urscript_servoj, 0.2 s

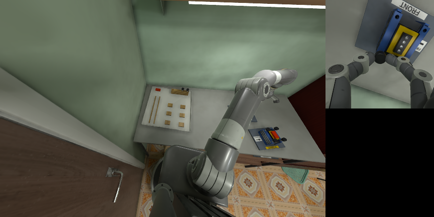R joints 16 70 -46 51 20 87 161, 672 -413 109, 0 0 -100, -53 85 0, 18, tips 0 -21 177, 30 126 155, 0 21 176, -30 126 155. Torso joints 830. Base. Camera 8 173 835, 52 13 -85, 24 -97 0
servoj([0.2749, 1.2174, -0.8019, 0.8945, 0.3417, 1.5119, 2.8075])
rq_move(224)
set_thumb([0.000, -0.021, 0.177])
set_index([0.030, 0.126, 0.155])
set_middle([0.000, 0.021, 0.176])
set_ring([-0.030, 0.126, 0.155])
set_torso([0.830])
set_base([0.000, 0.000, 0.0000])

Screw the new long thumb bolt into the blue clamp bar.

servoj([0.2687, 1.2148, -0.8101, 0.9044, 0.3491, 1.5115, 2.8418])
rq_move(249)
set_thumb([0.000, -0.004, 0.170])
set_middle([0.000, 0.000, 0.168])
set_base([0.000, 0.000, 0.0004])
